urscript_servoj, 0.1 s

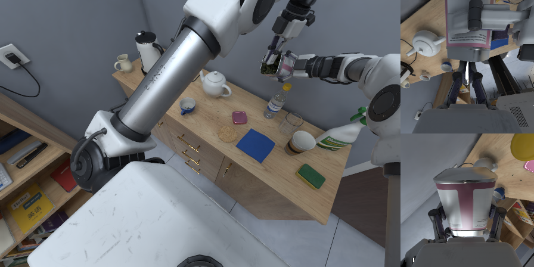R joints 116 -20 53 82 -58 -164, 719 139 283, 14 87 -48, -62 -29 -72, 73. L joints 127 -10 48 3 -87 160, 670 163 335, -14 7 -99, -45 -89 0, 6. Torso joints 697. Camera 110 43 673, 39 31 -87, 63 -78 0
servoj([2.0192, -0.3438, 0.9322, 1.4367, -1.0161, -2.8585]) # right
rq_move(61) # right
servoj([2.2179, -0.1691, 0.8438, 0.0460, -1.5102, 2.7917]) # left
rq_move(239) # left
set_torso([0.697])

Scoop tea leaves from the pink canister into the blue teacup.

servoj([2.0210, -0.3439, 0.9348, 1.4382, -1.0161, -2.8607]) # right
rq_move(96) # right
servoj([2.2347, -0.1663, 0.8398, 0.0250, -1.5897, 2.7887]) # left
rq_move(255) # left
